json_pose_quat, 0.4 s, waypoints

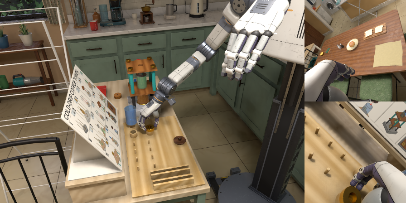R 434 -439 56, 0 0 -100, 94 -35 0, 44, tips 15 17 125, 23 76 126, 7 76 125, -10 40 66, -22 39 59. L 539 57 562, 0 0 -100, -100 0 0, 96, tips 15 12 123, 21 -106 124, 4 -106 125, -13 -107 122, -28 -104 102. Base. Camera 999 305 773, -53 -67 -52, -76 64 -5
{"right": {"position": [0.434, -0.439, 0.056], "rotation": [0.002, -0.820, -0.572, 0.000], "gripper": 0.044, "thumb": [0.015, 0.017, 0.125], "index": [0.023, 0.076, 0.126], "middle": [0.007, 0.076, 0.125], "ring": [-0.010, 0.040, 0.066], "little": [-0.022, 0.039, 0.059]}, "left": {"position": [0.539, 0.057, 0.562], "rotation": [0.000, -0.707, 0.707, 0.000], "gripper": 0.096, "thumb": [0.015, 0.012, 0.123], "index": [0.021, -0.106, 0.124], "middle": [0.004, -0.106, 0.125], "ring": [-0.013, -0.107, 0.122], "little": [-0.028, -0.104, 0.102]}, "base": [0.000, 0.000, 0.000]}

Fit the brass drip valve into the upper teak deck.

{"right": {"position": [0.433, -0.439, 0.052], "gripper": 0.023, "thumb": [0.015, 0.022, 0.125], "index": [0.023, 0.068, 0.126], "middle": [0.007, 0.070, 0.125], "ring": [-0.010, 0.040, 0.065]}}
